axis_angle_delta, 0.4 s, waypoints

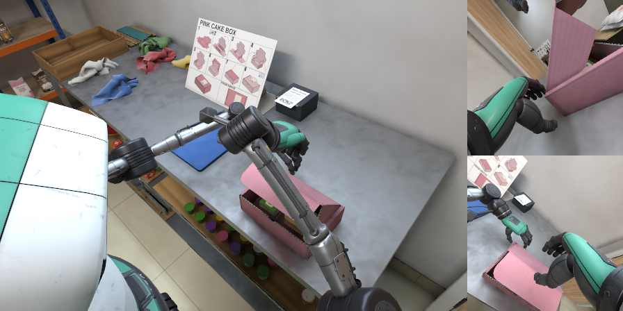R 494 28 1033, 10 1 -99, 99 12 11, 52, tips 15 14 124, 21 80 126, 4 80 125, -12 81 121, -28 83 109. L 615 106 841, 4 -46 -89, -9 88 -46, 62, tips 15 -8 125, 21 -85 125, 4 -86 125, -13 -86 122, -27 -88 110. Base. Camera 136 -258 1510, 45 55 -71, 70 -70 -10

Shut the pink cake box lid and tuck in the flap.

right position: -1.2 0.7 -5.7; rotation: 0.05 1.00 0.06 0.7; gripper: 5.2; thumb: 0.0 -0.1 0.0; index: 0.0 0.0 0.0; middle: 0.0 0.0 0.0; ring: 0.0 0.0 0.0
left position: -1.0 0.0 0.1; rotation: -0.04 0.02 -1.00 0.5; gripper: 6.2; thumb: 0.0 0.0 -0.1; index: 0.0 0.0 0.0; middle: 0.0 0.0 0.0; ring: 0.0 -0.1 0.0; little: 0.0 0.0 0.0
base: 0.0 0.0 0.0
